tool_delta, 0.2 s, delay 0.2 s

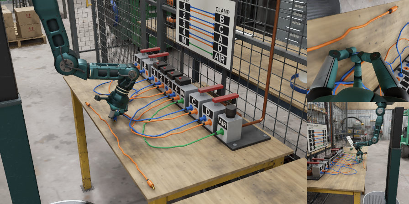R -192 765 1454, -27 84 47, 37 -36 85, 9, tips 0 -13 153, -10 -6 134, -12 7 153. Base. Camera 1605, -1 44 90, 100 2 0

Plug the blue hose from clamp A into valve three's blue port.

R499500503485486530501t500498499i500501500m500500500 B500500500
